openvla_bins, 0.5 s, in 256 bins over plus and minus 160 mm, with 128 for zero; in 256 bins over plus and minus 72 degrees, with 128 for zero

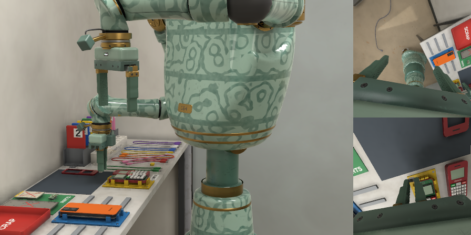R -254 169 1705, -1 99 16, 25 -16 95, 12. L -130 -31 1091, 0 99 16, -61 -12 78, 110. Base. Camera 503, 0 -99 -16

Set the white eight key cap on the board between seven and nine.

216 131 130 128 122 127 21 128 128 128 128 128 128 255 128 128 128
